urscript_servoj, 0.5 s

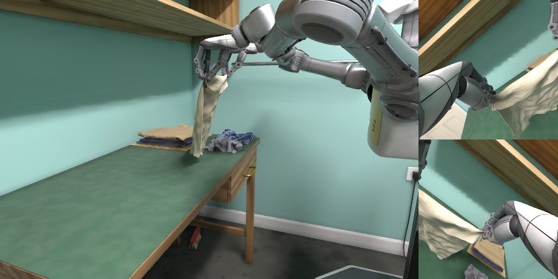R joints 95 45 -65 122 45 -93 88, 643 1 1153, 42 4 -91, 90 10 42, 0, tips 18 47 134, 24 60 134, 7 54 136, -11 52 131. L joints 104 83 -85 133 50 -67 86, 639 222 1154, 42 -1 -91, -91 2 -42, 0, tips 16 -38 134, 25 -50 135, 6 -50 135, -11 -52 131. Torso joints 609. Base. Camera 280 1042 1171, 38 -89 -25, -92 -39 -1
servoj([1.6620, 0.7900, -1.1293, 2.1316, 0.7789, -1.6288, 1.5286]) # right
rq_move(255) # right
set_thumb([0.018, 0.047, 0.134]) # right
set_index([0.024, 0.060, 0.134]) # right
set_middle([0.007, 0.054, 0.136]) # right
set_ring([-0.011, 0.052, 0.131]) # right
servoj([1.8227, 1.4412, -1.4910, 2.3216, 0.8646, -1.1661, 1.5067]) # left
rq_move(255) # left
set_thumb([0.016, -0.038, 0.134]) # left
set_index([0.025, -0.050, 0.135]) # left
set_middle([0.006, -0.050, 0.135]) # left
set_ring([-0.011, -0.052, 0.131]) # left
set_torso([0.609])
set_base([0.000, 0.000, 0.0000])

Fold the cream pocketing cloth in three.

servoj([1.6527, 0.7879, -1.1357, 2.1105, 0.7719, -1.6100, 1.5174]) # right
set_thumb([0.024, 0.089, 0.109]) # right
set_index([0.021, 0.040, 0.124]) # right
set_middle([0.005, 0.039, 0.128]) # right
servoj([1.8134, 1.4246, -1.4966, 2.2982, 0.8588, -1.1562, 1.5027]) # left
set_thumb([0.022, -0.082, 0.110]) # left
set_index([0.017, -0.028, 0.122]) # left
set_middle([0.005, -0.038, 0.127]) # left
set_base([-0.057, 0.013, 0.0238])
